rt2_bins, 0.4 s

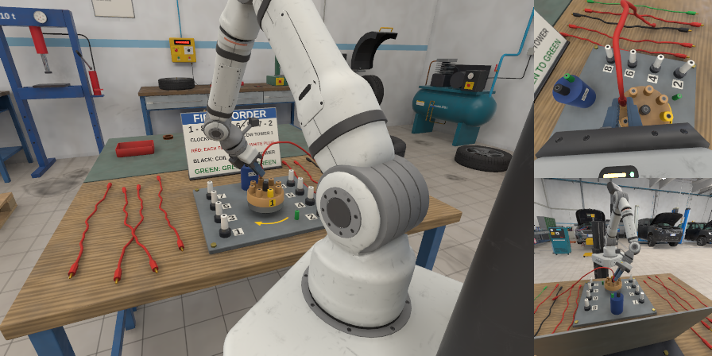R 492 -290 134, -13 -61 -78, -98 21 0, 13. Base. Camera -31 344 475, 56 -72 -40, -79 -61 0

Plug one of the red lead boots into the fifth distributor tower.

0 128 128 123 128 127 129 255 128 128 128
